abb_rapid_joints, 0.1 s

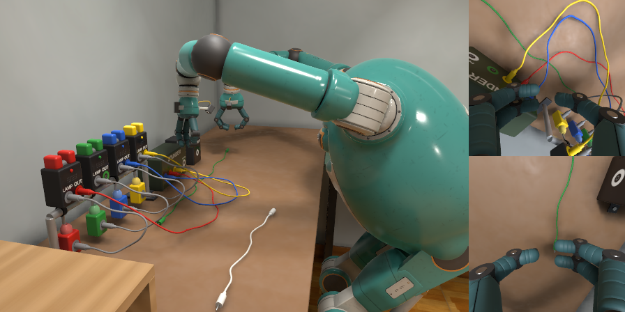R joints 120 80 -83 108 95 -91 43, 512 -280 109, 4 -15 -99, 98 20 1, 19, tips 0 -19 129, 12 18 130, -12 17 131. L joints 135 43 -94 81 108 -92 16, 549 72 128, -3 19 -98, -67 72 17, 19, tips 0 19 130, 12 -17 130, -12 -17 131. Torso joints 346. Base. Camera 150 1046 414, 25 -93 -29, -97 -26 0
T_ROB_R: MoveAbsJ [120.3,80.3,-83.3,108.4,95.1,-90.9,43.2], vmax, fine, tool0;
T_ROB_R: g_MoveTo 19.0;
T_ROB_R: Set_thumb [0.0,-18.5,129.4];
T_ROB_R: Set_index [11.5,17.7,130.4];
T_ROB_R: Set_middle [-11.5,17.4,130.6];
T_ROB_L: MoveAbsJ [135.1,43.1,-94.5,81.0,107.6,-92.4,15.9], vmax, fine, tool0;
T_ROB_L: g_MoveTo 18.9;
T_ROB_L: Set_thumb [0.0,18.7,129.7];
T_ROB_L: Set_index [11.5,-17.5,130.4];
T_ROB_L: Set_middle [-11.5,-17.2,130.8];
Set_torso [345.7];
Set_base [0.0,0.0,0.0];

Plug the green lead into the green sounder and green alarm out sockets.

T_ROB_R: MoveAbsJ [119.0,81.4,-83.5,105.6,94.5,-90.3,42.1], vmax, fine, tool0;
T_ROB_R: g_MoveTo 18.8;
T_ROB_R: Set_thumb [0.0,-19.1,129.0];
T_ROB_R: Set_index [11.5,17.6,130.5];
T_ROB_R: Set_middle [-11.5,18.0,130.6];
T_ROB_L: MoveAbsJ [135.0,40.7,-94.5,80.8,108.3,-90.5,27.6], vmax, fine, tool0;
T_ROB_L: g_MoveTo 18.7;
T_ROB_L: Set_thumb [0.0,18.6,129.7];
T_ROB_L: Set_index [11.5,-17.9,130.3];
T_ROB_L: Set_middle [-11.5,-17.0,130.9];
Set_base [0.1,0.0,0.0];
